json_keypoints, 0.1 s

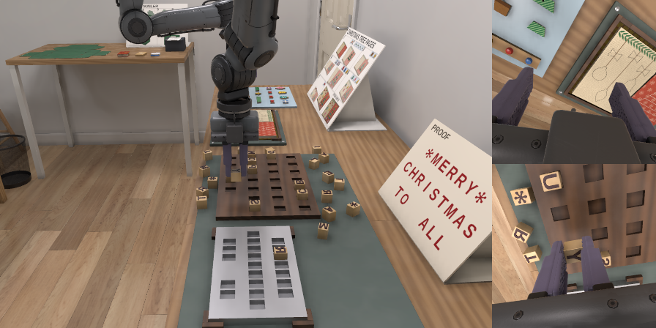R 135 -353 85, 0 0 -100, 94 -35 0, 21. L 395 243 148, 0 0 -100, 0 -100 0, 94. Base. Camera -122 -1081 465, 32 84 -43, 93 -36 -1
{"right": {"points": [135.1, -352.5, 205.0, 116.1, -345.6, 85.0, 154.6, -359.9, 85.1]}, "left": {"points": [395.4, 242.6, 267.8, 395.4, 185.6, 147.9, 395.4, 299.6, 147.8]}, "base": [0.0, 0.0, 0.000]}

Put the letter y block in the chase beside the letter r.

{"right": {"points": [136.7, -410.1, 212.9, 121.9, -404.6, 92.8, 151.9, -415.8, 92.9]}, "left": {"points": [395.3, 241.9, 267.9, 395.3, 184.9, 147.9, 395.3, 298.9, 147.9]}, "base": [0.0, -0.2, 0.000]}
